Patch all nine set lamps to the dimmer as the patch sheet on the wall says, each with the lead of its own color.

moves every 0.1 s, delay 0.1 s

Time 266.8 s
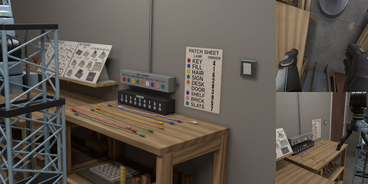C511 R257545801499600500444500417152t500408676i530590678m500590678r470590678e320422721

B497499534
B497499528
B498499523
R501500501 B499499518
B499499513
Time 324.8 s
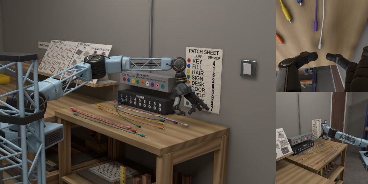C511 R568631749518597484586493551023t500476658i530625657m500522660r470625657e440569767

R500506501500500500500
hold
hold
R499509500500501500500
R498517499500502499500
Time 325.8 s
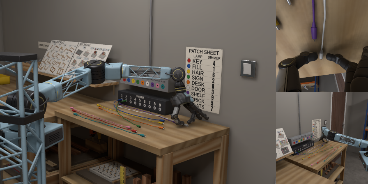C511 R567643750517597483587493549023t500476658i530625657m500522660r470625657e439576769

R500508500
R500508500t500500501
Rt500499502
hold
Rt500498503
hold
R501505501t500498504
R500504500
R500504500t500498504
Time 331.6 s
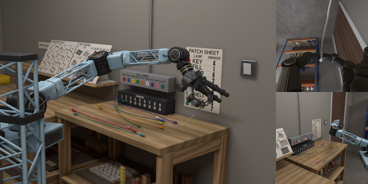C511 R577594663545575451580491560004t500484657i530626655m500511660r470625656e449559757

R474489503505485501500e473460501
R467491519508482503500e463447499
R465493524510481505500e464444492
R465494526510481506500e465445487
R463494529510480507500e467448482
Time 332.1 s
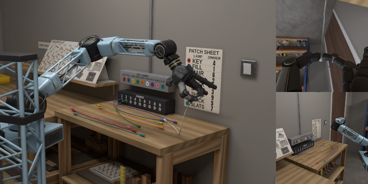C511 R563589667554580475559485579004t500484657i530626655m500511660r470625656e432533754

R461495532510478509500e469450477
R459495533511477511500e471452473
R456494536510475512500e474456471
R454494539510474513500e476462471
R456497543508476513500e479471477
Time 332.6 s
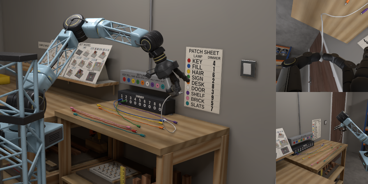C511 R541587686543590512524476594004t500484657i530626655m500511660r470625656e415508742

R459501547507478511500e480479485
R463505551505481509500e480487493
R467508553504484508500e480493499
R471511556503488506500e480498505
R474513557503490504500e478500509
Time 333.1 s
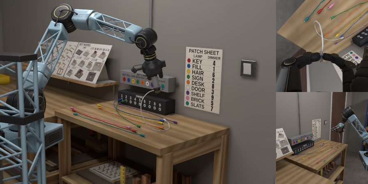C511 R522588710522592531495469595004t500484657i530626655m500511660r470625656e405502739

R475514558503492503500e478503511
R477515558503493502500e479505512
R479516558502494501500e480506513
R478516557502494501500e481507512
R478516557502494501500e482508512
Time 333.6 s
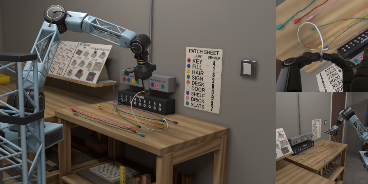C511 R509597745513592538482465592004t500484657i530626655m500511660r470625656e390505747

R478516557503493501500e484508512
R479515557503493501500e486509512
R479516557502494501500e487510512
R478516558502494501500e487511512
R478516557503494501500e489512512
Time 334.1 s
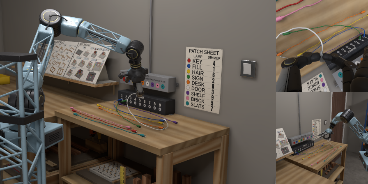C511 R498606777506591542472461588004t500484657i530626655m500511660r470625656e382511754

R479516557503494501500e491513513
R479516557503493501500e493514513
R478516557502493501500e494515514
R478516557502494501500e495516514
R479515557503494501500e496517514
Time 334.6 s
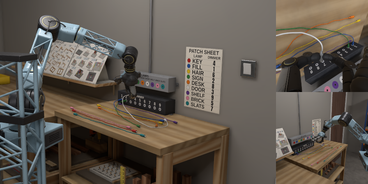C511 R487614805499589545463458583004t500484657i530626655m500511660r470625656e378517760

R479516556503494502500e498519514
R481517554503493502500e502520515
R483518552503493501500e505520515
R488520547503492502500e511521514
R492522541503490502500e517523514
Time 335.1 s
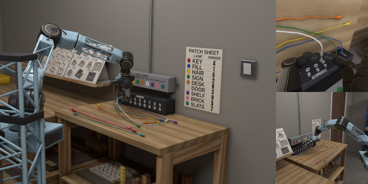C511 R476624838490587548453454575004t500484657i530626655m500511660r470625656e379530770

R498524534504489502500e523524513
R501524529504489502500e526524511
R506517521503493502500e523520508
R510508514502497501500
R508501507
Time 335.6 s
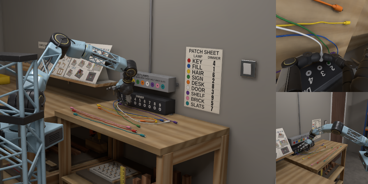C511 R476635855479585549443449564004t500484657i530626655m500511660r470625656e391542775

R505500502
hold
hold
hold
hold
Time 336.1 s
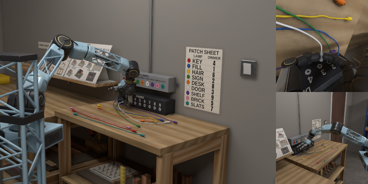C511 R478635856479584549443448564004t500484657i530626655m500511660r470625656e392542775

hold
hold
R505502505498499502500
R510505510497499503500
R512506511497499503500
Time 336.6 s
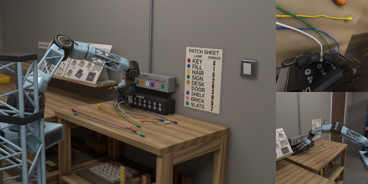C511 R479635857477585548443449564004t500484657i530626655m500511660r470625656e396545776

R509502509498500502500
R508500507
R507501506
R506501505
R505500505
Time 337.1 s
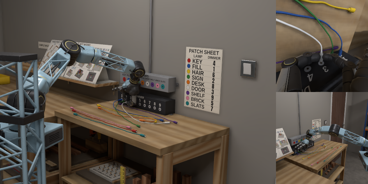C511 R483637861475586545444449566004t500484657i530626655m500511660r470625656e402549777

R505499505501500500500
R507499506e506508502
R508499506e507509503
R508500507e510507502
R507500505
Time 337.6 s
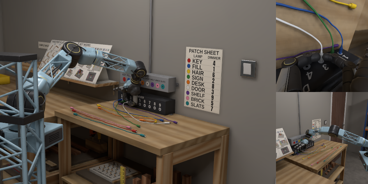C511 R486637864475585546444449565004t500483657i530626655m500510660r470625656e405553777

hold
R504499503
R503499502
R503499501
R502499501
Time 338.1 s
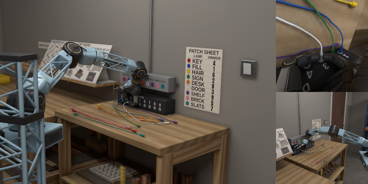C511 R486637864475585546444448565004t500484657i530626655m500510660r470625656e405552777

hold
hold
Re505498498
R502499502e510490493
Re513485490
Re515484489
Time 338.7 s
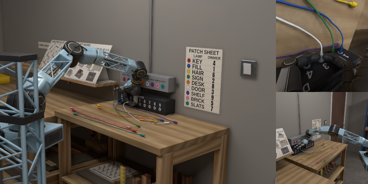C511 R486637864475585546444449565004t500484657i530626655m500510660r470625656e406550776

Re516484488
Re516486488
Re516487488
Re517488487
R502498502e517489487
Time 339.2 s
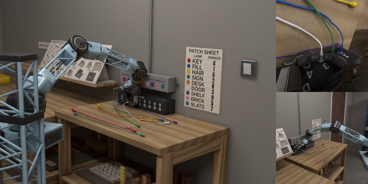C511 R486637864475585546444449565003t500484657i530626655m500510660r470625656e415540768

R503498501e517490487
Re518491487
Re518492488
Re517493488
Re517493487
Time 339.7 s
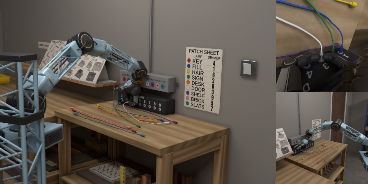C511 R486637864475585545444449565003t500484657i530626655m500510660r470625656e423535761

Re518495487
R503498501e518496487
Re517497488
Re517497488
R504497502e518498488
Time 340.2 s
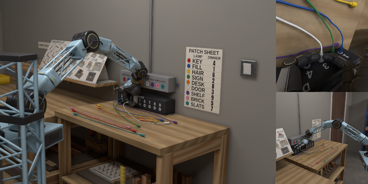C511 R485637864475585545444449565003t500484657i530626655m500510660r470625656e430533755

Re518499488
Re517500488
Re517501488
Re517502488
Re517502488
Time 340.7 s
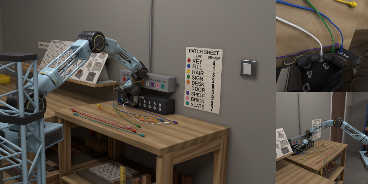C511 R485637864475586545444449565003t500484657i530626655m500510660r470625656e440532748

Re517503488
Re516503489
R505497501e516504489
Rt500514491m500476483e514504490
Rt500504498m500493497r500501500
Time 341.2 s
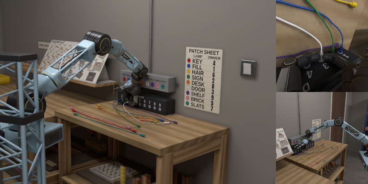C511 R485637864474586545444449565003t500484657i530626655m500510660r470625656e448533742

Rt500499500m500499500
Rm500500499r500501499
Rt500499499m500500499
R500500500m500500499
R499500501t500496500m500503500
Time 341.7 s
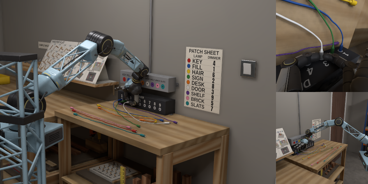C511 R486637864475585545444449565006t500482657i530626655m500512661r470623658e449534741

Rt500493500m500510499r500502498
R499500500t500493501i500499501m500511500r500500499
Rt500496501m500507500r500499500
Rt500499501i500499501m500502500r500503497
Ri500499501r500503497
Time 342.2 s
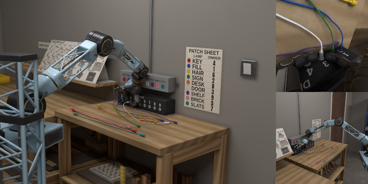C511 R486637864475585546444449565023t500476658i530626656m500522660r470619662e448534741

R499496498r500503497
R498486490500499500500r500503497
R492479481499495499500r500503497
R474481476498485496500r500507494
R456489476497475493500
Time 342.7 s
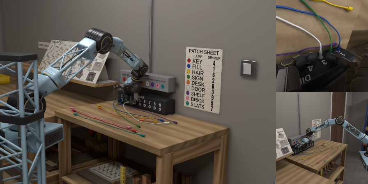C511 R483631858474586544440450562023t500476658i530625657m500522660r470618663e446526736

R445493476496470491500r500507493
R443493475497469491500r500503497
R443494475498469491500r500502498
R443494475499469491500r500503497
R442494475500469491500r500504496
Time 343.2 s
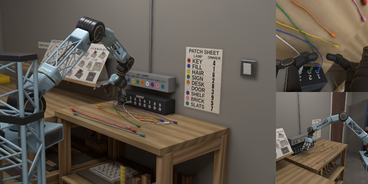C511 R454627845470592524409465521023t500476658i530625657m500522660r470622660e435512732

R441494475501469491500
R442494475502469492500
R442494475503468492500
R443494475504468492500
R444496475505470494500
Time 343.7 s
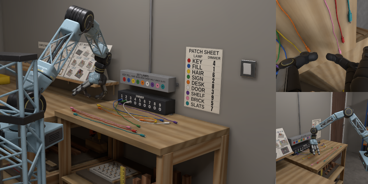C511 R423624832476596513408482465023t500476658i530625657m500522660r470622660e421499724

R450504477505473495500
R461514482505478496500
R476522490503487499500
R490522496501495500500
R499514499
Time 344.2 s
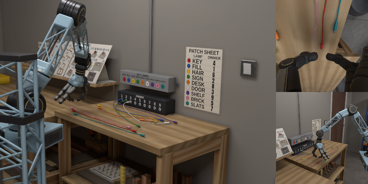C511 R402630823479597512428493431023t500476658i530625657m500522660r470622660e418496722

hold
hold
hold
hold
R499510501499501501500
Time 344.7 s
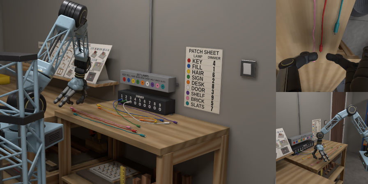C511 R402632823479597512428493431023t500476658i530625657m500522660r470622660e418497722

R499521503499503501500
R499524503
R498518500
R496511496501498500500
R495507494501496500500e498500501
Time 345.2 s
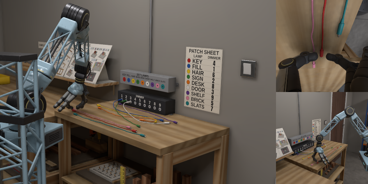C511 R401642824478597512426492433023t500476658i530625657m500522660r470622660e421501727

R494504492500494500500
R494503493500493500500
R498504497
R501505500
R501505501
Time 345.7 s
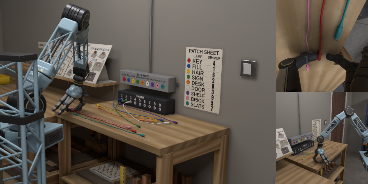C511 R399644821477597511432492427023t500476658i530625657m500522660r470622660e421501728

R500503500
hold
hold
R501502502t500498502
R501502504
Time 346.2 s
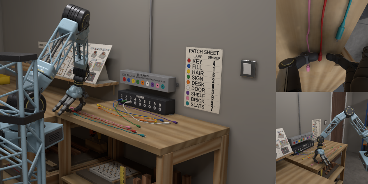C511 R399644821478597511432493427021t500477657i530625657m500522660r470622660e421501728

R501502504
Rt500497503
hold
Rt500496503
hold
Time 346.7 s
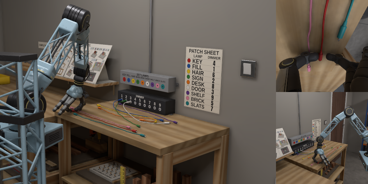C511 R399644822478597511432493427021t500478657i530625657m500522660r470622660e421502729

Rt500495503
Rt500499502m500498500r500503497
Rt500503501m500495500
Rm500495500
R500503500t500503501m500495500
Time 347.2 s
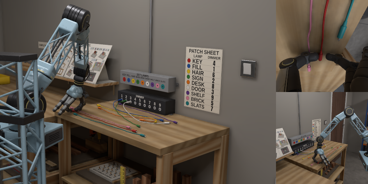C511 R399644823478597511432493427018t500479657i530625657m500520660r470621660e421502729

Rt500503501m500495500
Rt500503501m500495500
Rt500503501m500495500
Rt500503501m500498500
Rt500507496i500497503m500486492r500502498
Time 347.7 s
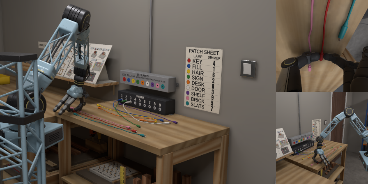C511 R400644823478597511432493427007t500482658i530625657m500513661r470621660e421502729

Rt500516490i500493506m500473481r500499501
Rt500523484i500493506m500464471r500495504
Ri500492506m500465472r500493505
Ri500492506r500492506
Rt500523484i500492506m500464471r500492505
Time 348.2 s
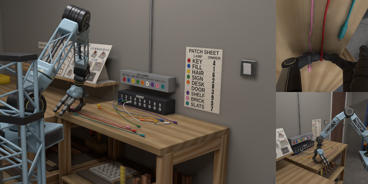C511 R400644823478597511432493427005t500484657i530616664m500512660r470614666e421502729

Ri500492505r500492505
Ri500508493r500509493
Ri500516487r500519485
hold
hold
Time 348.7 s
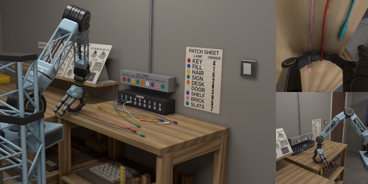C511 R400644823478597511432493427004t500484657i530621660m500511660r470621660e421502729

hold
hold
hold
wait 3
R500491499
R500479499
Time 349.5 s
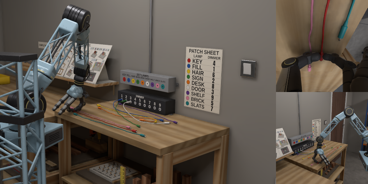C511 R399643823478597510432492427004t500484658i530626656m500511660r470626655e421501728

R500465500
R502457501499501500500
R512455503498507501500
R524457506496515503500
R540466509495524505500
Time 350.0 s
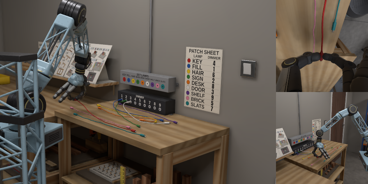C511 R405621824477597511425489435004t500484658i530626656m500511661r470626655e417494719

R553475513494532507500
R561483515494536509500
R561488516495536510500
R561494516496536510500
R560500517498535509500
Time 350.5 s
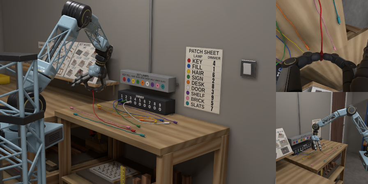C511 R435612831470594518405471494004t500484658i530626656m500511661r470626655e426498719

R560510519499534509500
R558517519500532508500e518518513
R555523519502530507500e516519514
R550525519503528507500e517519512
R547527515504525506500e517518510
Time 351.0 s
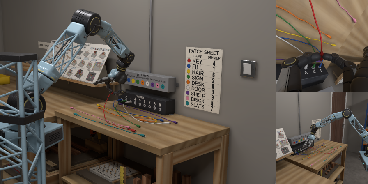C511 R466620841471589536423456547004t500484658i530626656m500511661r470626655e437509725

R541528511504522504500e515516508
R533528507504518503500e512515507
R527526506504513502500
R520518507502507500500
R513508508501503499500
